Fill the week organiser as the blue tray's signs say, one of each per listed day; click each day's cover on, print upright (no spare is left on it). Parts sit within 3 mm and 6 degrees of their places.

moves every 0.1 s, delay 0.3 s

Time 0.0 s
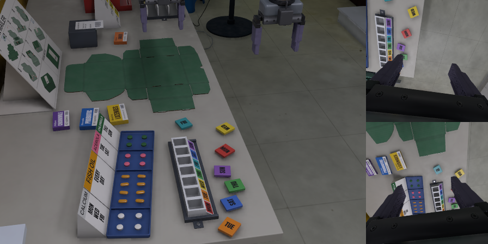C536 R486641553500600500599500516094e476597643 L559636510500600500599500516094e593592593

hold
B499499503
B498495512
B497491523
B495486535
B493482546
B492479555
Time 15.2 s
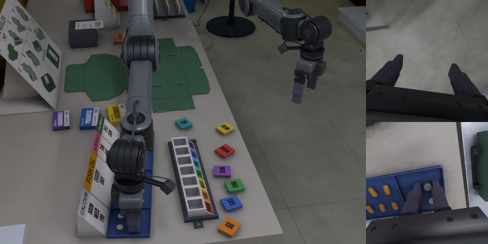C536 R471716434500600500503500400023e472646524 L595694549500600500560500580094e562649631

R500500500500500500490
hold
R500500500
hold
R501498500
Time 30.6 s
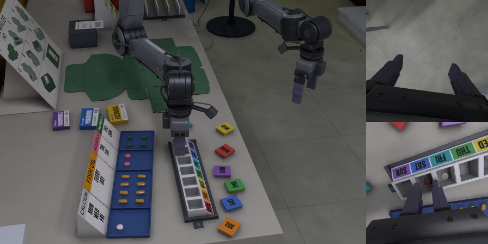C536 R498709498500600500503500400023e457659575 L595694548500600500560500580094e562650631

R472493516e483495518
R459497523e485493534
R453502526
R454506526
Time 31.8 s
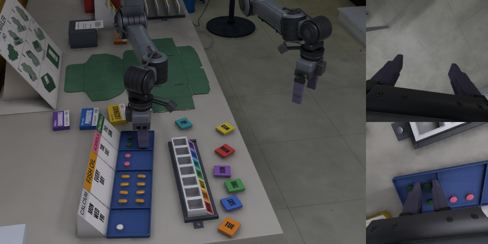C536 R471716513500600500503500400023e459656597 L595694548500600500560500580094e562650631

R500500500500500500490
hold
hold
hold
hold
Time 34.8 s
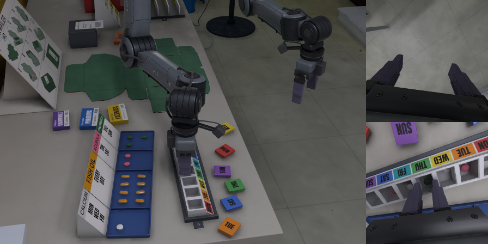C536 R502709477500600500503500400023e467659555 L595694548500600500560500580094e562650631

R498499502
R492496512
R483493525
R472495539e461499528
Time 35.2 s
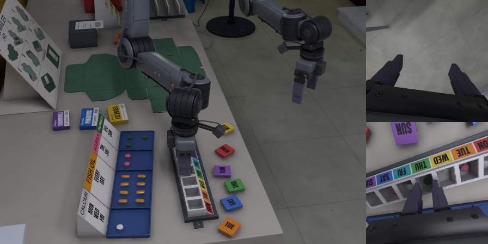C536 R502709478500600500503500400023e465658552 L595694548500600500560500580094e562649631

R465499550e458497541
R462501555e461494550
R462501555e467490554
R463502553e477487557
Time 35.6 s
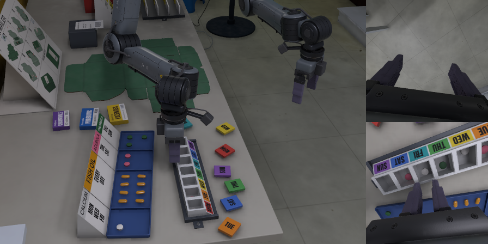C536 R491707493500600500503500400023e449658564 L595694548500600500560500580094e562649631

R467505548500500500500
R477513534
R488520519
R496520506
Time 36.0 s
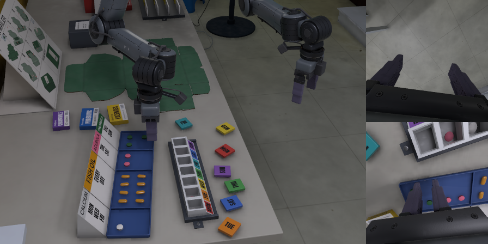C536 R474707517500600500503500400023e440653590 L595694548500600500560500580094e562649631

R499516501
R500508500
hold
hold
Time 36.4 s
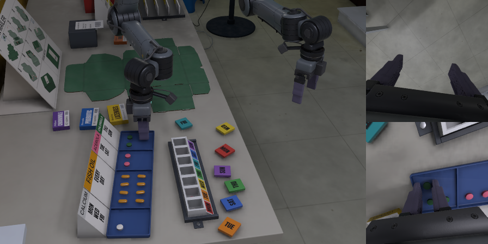C536 R471715522500600500503500400023e455654600 L595694548500600500560500580094e562649631

hold
R500501500500500500490
hold
hold
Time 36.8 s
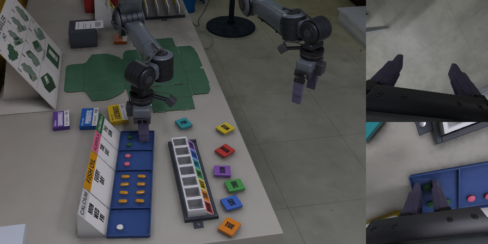C536 R471716522500600500503500400023e455654600 L595694548500600500560500580094e562649631

hold
R501497499
R502486497
R506476493e457494484
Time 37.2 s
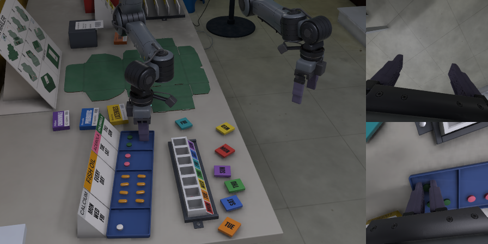C536 R471716522500600500503500400015e456654600 L595694548500600500560500580094e562649631

R520478483
R537485475
R548493473
R548499477
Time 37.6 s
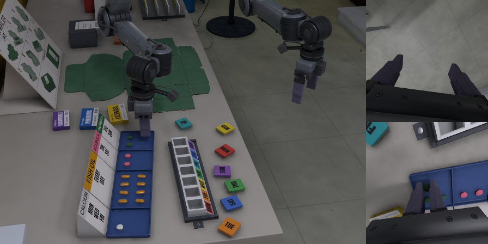C536 R475708518500600500503500400015e441653592 L595694549500600500560500580094e562649631

R536505486
R522508495
R510506500
hold
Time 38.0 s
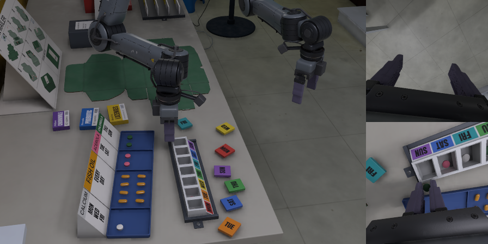C536 R495708508499600500503500400015e443656573 L595694548500600500560500580094e562649631

hold
hold
R500500500500500500505
hold
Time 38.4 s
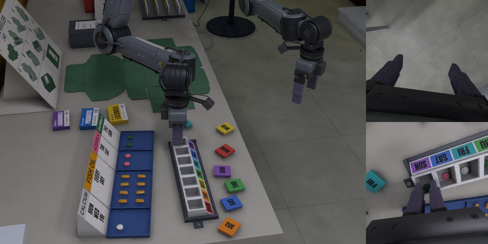C536 R496709508500600500503500400015e445657573 L595694548500600500560500580094e562649631

hold
hold
hold
hold
R500499500
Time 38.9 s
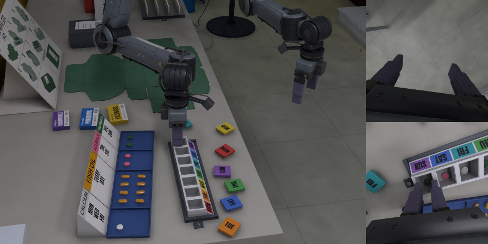C536 R497709508500600500503500400020e445657573 L595694548500600500560500580094e562649631

R500495500e500495500 L500495500e500495500
R499488500e500488500 L500488500e500488500
R500485500e501484501 L500484500e500484500
R500488500e501487501 L500488500e500487500
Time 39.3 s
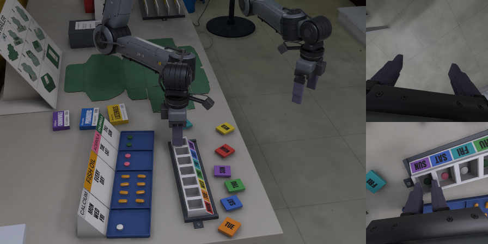C536 R496707508500600500503500400020e445656573 L595692549500600500560500580094e562649631

R500494500e501494500 L500495500e500494500
L500499500
R500500500
hold
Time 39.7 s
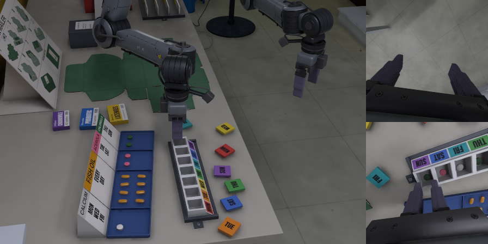C536 R496703508500600500503500400020e445651573 L595688548500600500560500580094e562643631

hold
R489500491
R477501481
R466502470
R458503463
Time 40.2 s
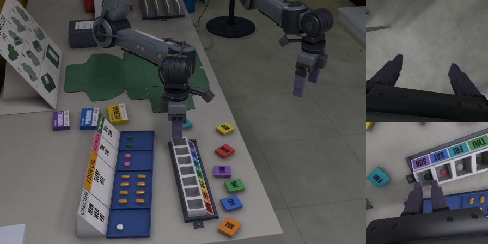C536 R495703507500600500503500400020e446651573 L595688549500600500560500580094e563644631

R454505459
R453506459
R457507463
R463510468
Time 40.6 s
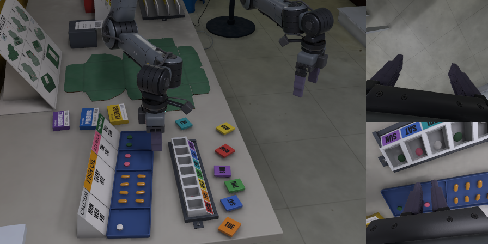C536 R477705492500600500503500400020e454653571 L595688548500600500560500580094e563644631

R477515479
R490519490
R498519498
R500515500
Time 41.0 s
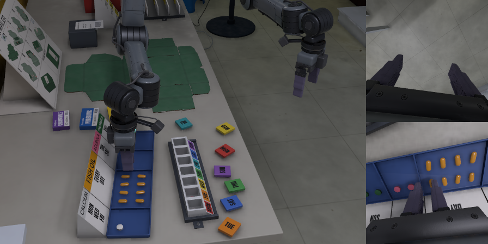C536 R462709478501600500503500400020e464654562 L595688548500600500560500580094e563644631

R500507499
hold
R500500500
hold
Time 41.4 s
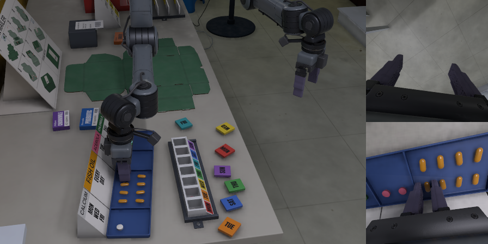C536 R461716478500600500503500400020e470654561 L595688548500600500560500580094e563644631

R500500500500500500489
R500500500
hold
hold
R500498500500499500500
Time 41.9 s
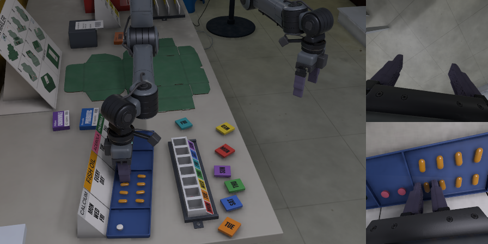C536 R461716478500600500503500400017e470654561 L595688548500600500560500580094e563644631

R501487502500493500500
R504476507500484500500
R514478519500471500500
R525485532500460500500
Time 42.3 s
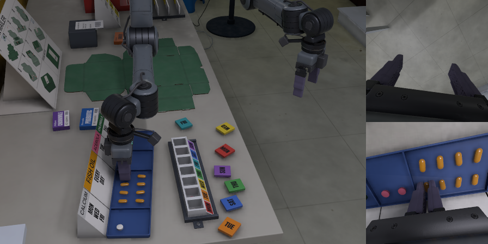C536 R461713478500600500507500400011e467654562 L595688548500600500560500580094e563644631

R534494538501455500500
R537499538501453500500
R539500534500453499500
R541500532500454499500
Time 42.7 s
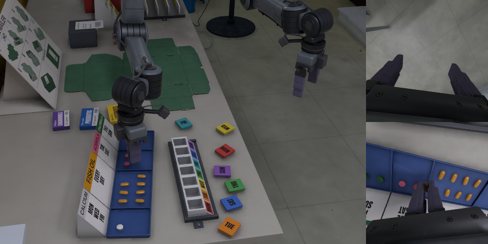C536 R473706492499600500566501425011e459654576 L595688549500600500560500580094e563644631

R544500528500454500500
R544501523501456500500
R534505515501466499500
R522508508500477499500
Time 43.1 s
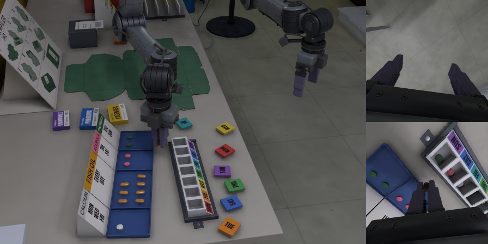C536 R489706505499600500598501479011e456652587 L595688549500600500560500580094e563644631

R511506504500489499500
R503502500500497500500
hold
R500500499
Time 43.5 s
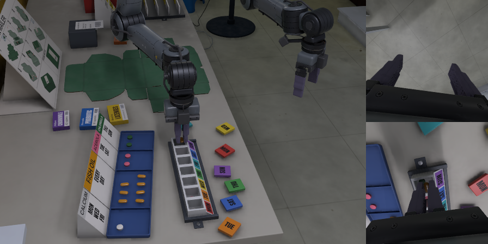C536 R500709509500600500599500516011e456652587 L595688549500600500560500580094e563644631

R500500500500501500509
hold
hold
hold
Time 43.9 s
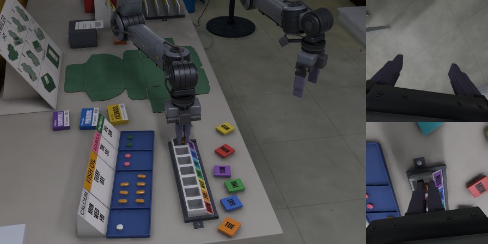C536 R500709509500600500599500516011e456652587 L595688548500600500560500580094e563644631

hold
hold
R499500499500502500500
R493496492500513500500
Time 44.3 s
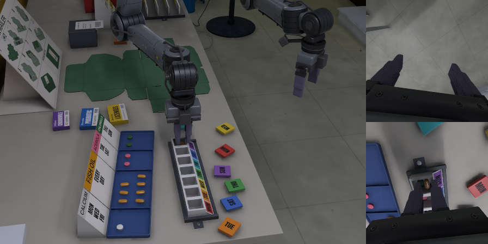C536 R500709509500600500599500516020e456652587 L595688548500600500560500580094e563644631

R486492484500526500500
R479494477500537500500
R476498473500543500500
R475500472500545500500
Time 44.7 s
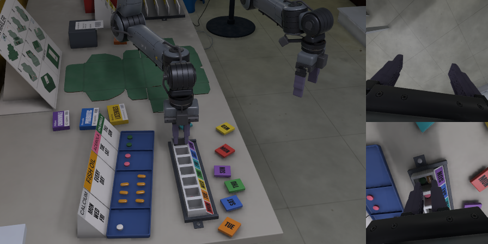C536 R497707506500600500600500496020e457652585 L595688549500600500560500580094e563644631

R474500472500545500500
R474499472500545500500
R474500472500545500500
R474502471500545501500
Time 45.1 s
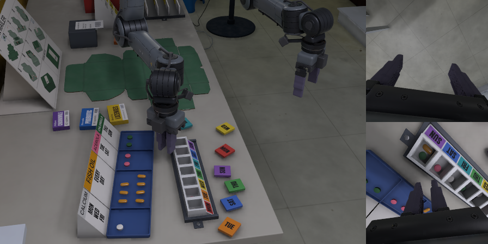C536 R486707493500600500575500434020e460654576 L595688548500600500560500580094e563644631

R476506473500544501500
R483513480499536500500
R490519489500526500500
R496519497500514501500
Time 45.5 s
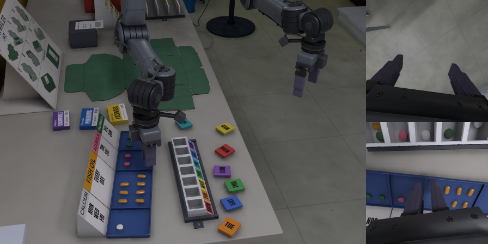C536 R475708481500600500515500401020e462654564 L595688548500600500560500580094e563644631

R499514499
R500508500
hold
hold
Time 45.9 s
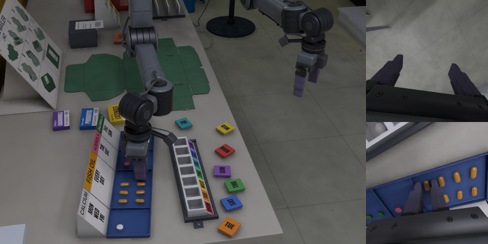C536 R472716478500600500490500400020e470654561 L595688548500600500560500580094e563644631

hold
R500500501500500500490
hold
hold
hold
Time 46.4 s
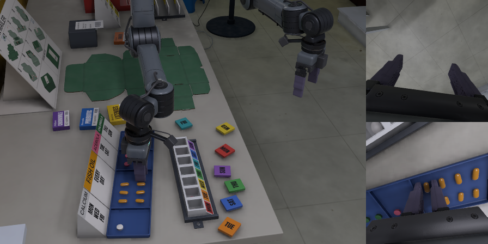C536 R472716478500600500490500400020e471654562 L595688548500600500560500580094e563644631

hold
hold
R501493500500495500497
R502481502500485500500
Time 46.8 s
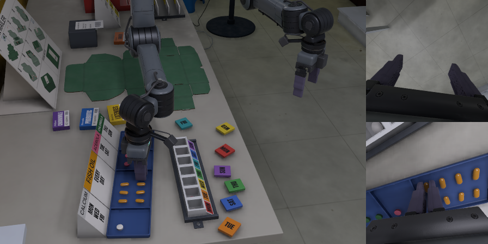C536 R472716478500600500490500400011e471654562 L595688548500600500560500580094e563644631

R507477508500473500500
R515481517500462500500
R523489523501455499500
R527496525501453499500
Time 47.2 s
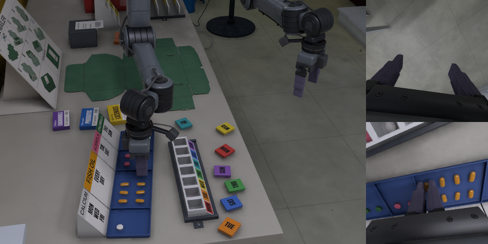C536 R474709480499600500513500401010e464654564 L595688548500600500560500580094e563644631

R528498523500453500500
R529500521500453500500
R531501519500453500500
R533501516500453499500
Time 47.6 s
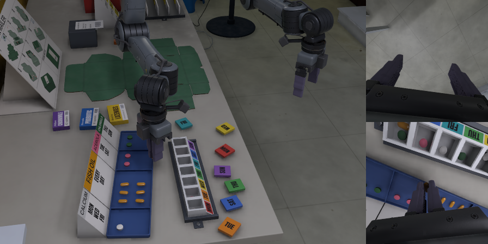C536 R485706490500600500575500433010e460654574 L595688548500600500560500580094e563644631

R529503512500458499500
R523507509500467500500
R514507505500479500500
R506503501
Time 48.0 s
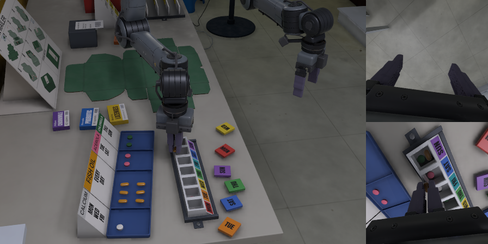C536 R498707497500600500600500497010e461654579 L595688548500600500560500580094e563644631

hold
R500500500500500500500
hold
R499501500500500500509
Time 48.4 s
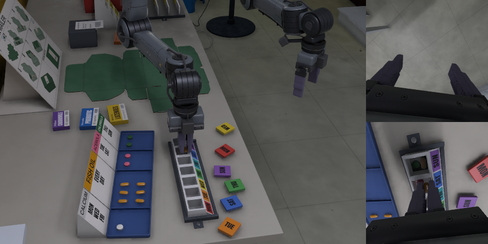C536 R502709498500600500599500516010e462654579 L595688548500600500560500580094e563644631

hold
R500500500
hold
hold
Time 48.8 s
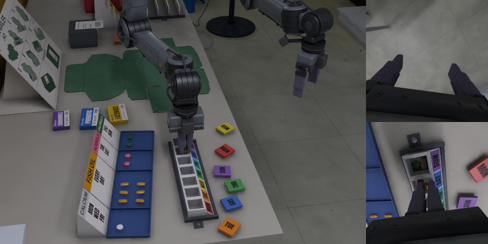C536 R502709498500600500599500517012e462654579 L595688548500600500560500580094e563644631

hold
R494497496500507500500
R483493488500519500500
R470493479500532500500
